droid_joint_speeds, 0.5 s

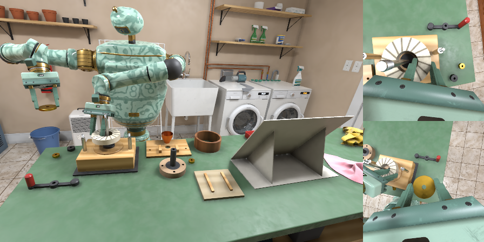R joints 118 79 -100 130 -117 81 4, 450 -294 246, 45 21 -87, 44 -90 0, 53. L joints 102 -6 -104 92 92 -87 -67, 462 -126 129, 42 -12 -90, -28 -96 0, 32. Torso joints 313. Base. Camera 1195 81 493, -90 18 -39, 17 98 6

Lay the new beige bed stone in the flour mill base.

[0.00, 0.00, 0.00, 0.00, 0.00, 0.00, 0.00, 0.61, -0.01, 0.00, -0.01, -0.01, -0.03, 0.01, 0.00, 1.00, -0.001, 0.000, 0.000, 0.000]
